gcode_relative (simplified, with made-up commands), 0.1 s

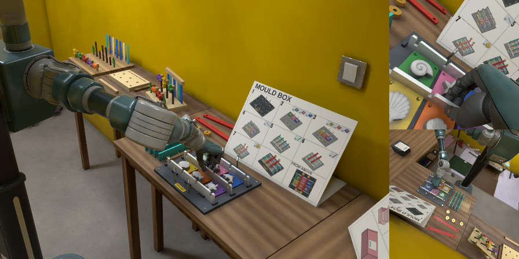R 404 -427 49, 1 -2 -100, 96 -29 2, 1, tips 15 37 124, 24 53 125, 6 54 125, -10 42 56, -22 42 51. Base. Camera -521 -1031 833, 71 50 -50, 59 -81 2

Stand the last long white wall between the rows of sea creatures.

G91 G1 X1.0 Y0.0 Z-0.5 A0.0 B0.0 C0.0 S0.0
